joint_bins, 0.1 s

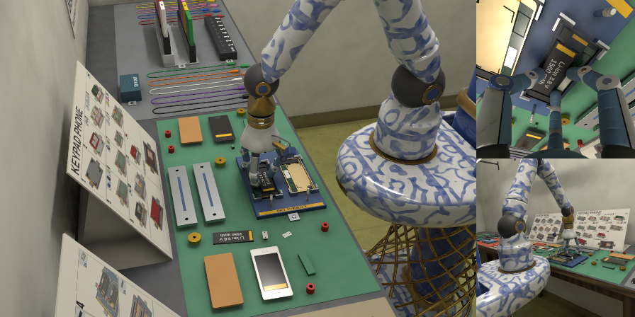R joints -5 22 -10 128 7 32 -9, 413 -22 32, 0 0 -100, 100 -2 0, 36, tips 0 -25 146, 23 13 146, -23 13 147. Torso joints 503. Base. Camera 662 822 768, -18 -77 -62, -97 23 -1

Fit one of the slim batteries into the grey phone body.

126 125 128 126 125 132 127 66 128 128 128 128 128 128 128 128 128 128 128 128 128
